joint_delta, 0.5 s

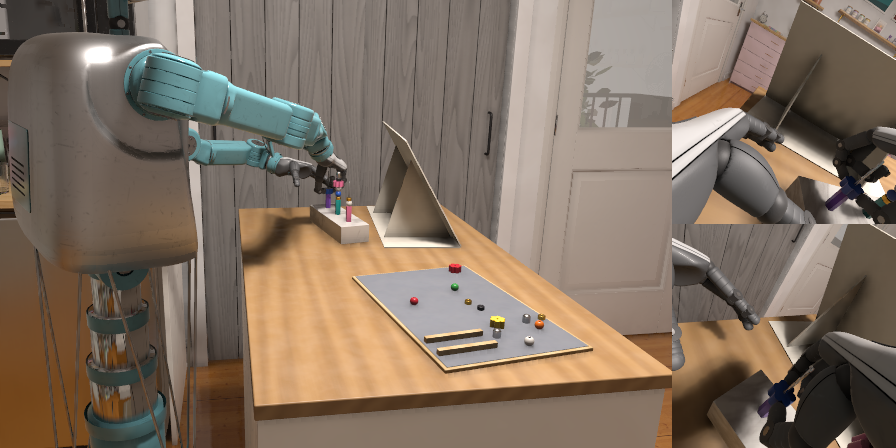R joints 77 -10 -85 41 47 -53 62, 618 97 85, -1 17 -98, 100 7 0, 11, tips 17 28 107, 17 64 108, 6 44 67. L joints 52 15 2 35 78 -67 -6, 635 193 94, -8 -92 -37, -99 4 12, 96, tips 15 12 123, 21 -106 124, 4 -106 125. Torso joints 382. Base. Camera -360 -1256 463, 57 77 -27, 81 -59 2

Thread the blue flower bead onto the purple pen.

R500500500500499500500502t500498500i500502500m500500500 Lt500500500 B500500500
